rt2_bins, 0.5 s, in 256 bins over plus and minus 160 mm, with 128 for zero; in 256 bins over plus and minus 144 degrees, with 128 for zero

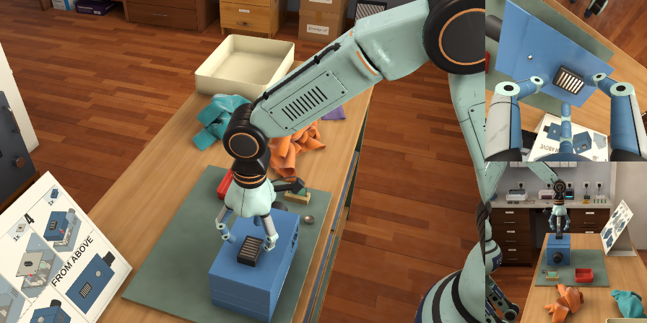R 409 87 985, -1 -1 -100, -11 99 -1, 60, tips 0 -38 146, 33 19 146, -33 19 147. Base. Camera 136 634 1679, 36 -68 -64, -89 -45 -2

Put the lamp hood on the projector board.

0 128 127 99 128 128 128 147 128 128 128 128 128 128 128 128 128 128 128 128
